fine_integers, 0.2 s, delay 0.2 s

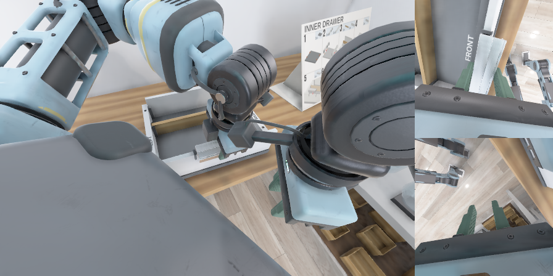R 328 18 170, 0 0 -100, 84 54 0, 32. L 378 178 119, 8 16 -98, -49 -85 -18, 39. Base. Head 41 52. Camera 184 49 444, 47 41 -78, 66 -75 0
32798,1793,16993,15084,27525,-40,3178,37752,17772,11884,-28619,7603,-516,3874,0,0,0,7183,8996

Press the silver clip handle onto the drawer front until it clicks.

32869,1816,16965,15087,27529,-53,3178,37884,18036,10978,-30315,8044,104,0,32,-3,-1,7177,8995
